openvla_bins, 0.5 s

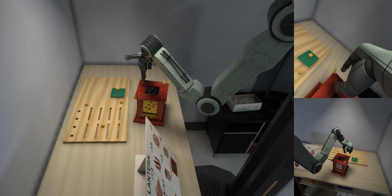R -22 -124 1065, -3 73 68, -10 -68 72, 19, tips 19 30 148, 20 82 150, 8 53 88, -13 48 79. Base. Camera 846, 3 -75 -66

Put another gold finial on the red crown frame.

50 152 157 118 159 157 40 128 128 128 128 128 128 128 128 129 128 128 128 128 128 128
